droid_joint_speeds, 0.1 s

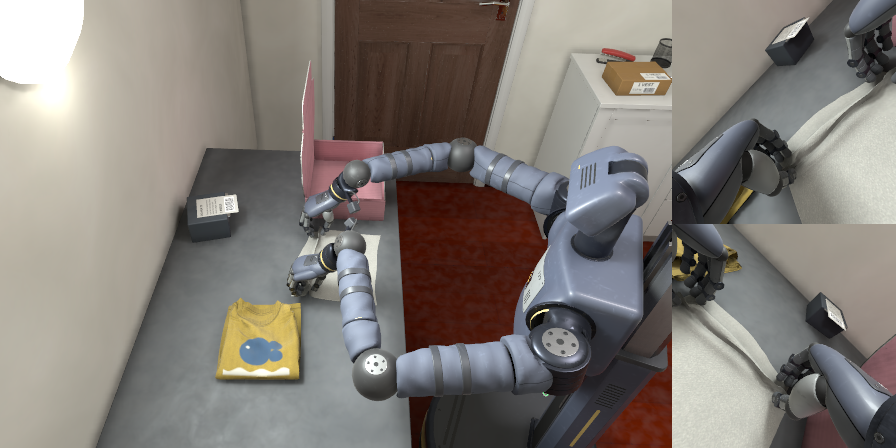R joints 85 26 -84 72 72 -56 20, 696 -86 822, 2 1 -100, 88 47 2, 16, tips 15 31 124, 21 62 125, 4 62 125, -13 62 121, -28 64 109. L joints 82 28 -82 91 47 -82 72, 638 100 823, 2 1 -100, -99 -15 -2, 16, tips 15 -31 124, 21 -62 125, 4 -62 125, -13 -63 122, -28 -64 109. Torso joints 531. Base. Camera 255 853 1879, 27 -66 -70, -92 -39 1

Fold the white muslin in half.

[0.02, -0.07, 0.01, -0.11, 0.05, -0.03, -0.07, 0.77, 0.000, -0.011, 0.002, 0.000, 0.016, 0.000, 0.000, 0.012, 0.000, 0.000, 0.012, 0.000, -0.002, 0.012, 0.000, 0.13, 0.02, -0.15, -0.07, 0.16, 0.13, 0.01, 0.76, 0.000, 0.012, 0.002, 0.000, -0.013, 0.000, 0.000, -0.017, -0.001, 0.000, -0.010, 0.000, 0.000, -0.010, 0.000, -0.002, 0.000, 0.000, 0.00]
